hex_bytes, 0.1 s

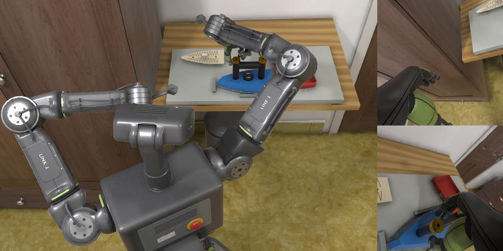R 107 918 1071, 0 100 0, 78 0 63, 38, tips 15 20 124, 24 73 125, 6 73 125, -10 40 67, -21 39 60. L -212 918 802, 0 100 0, 42 0 -91, 96, tips 15 12 123, 21 -106 124, 4 -106 125, -13 -107 122, -28 -104 102. Base. Camera 1074, -5 77 64, 100 7 0

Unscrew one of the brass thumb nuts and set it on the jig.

800800800800800800ABD7FF8447FF8007D17FD8007CB7FF800800800800800800800800800800800800000800800800800800800800800800800800800800800800800800800
